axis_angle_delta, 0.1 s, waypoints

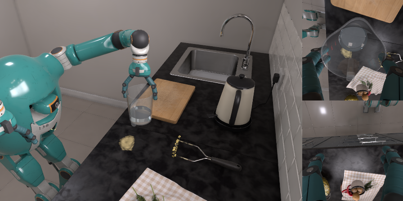R 370 -351 212, 1 0 -100, 0 100 0, 126, tips 0 -75 146, 12 74 147, -12 74 147. L 558 125 179, 3 -14 -99, 99 16 1, 112, tips 0 69 146, 12 -61 147, -12 -59 147. Camera 907 -645 712, -30 78 -55, 93 36 0

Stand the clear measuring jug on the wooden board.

right position: 0.0 0.1 0.0; rotation: 0.54 0.84 -0.06 0.4
left position: 0.9 8.8 0.2; rotation: 0.96 0.09 -0.26 0.1; gripper: 9.7; thumb: 0.0 -3.3 0.5; index: 0.0 3.8 -0.1; middle: 0.0 3.7 -0.1
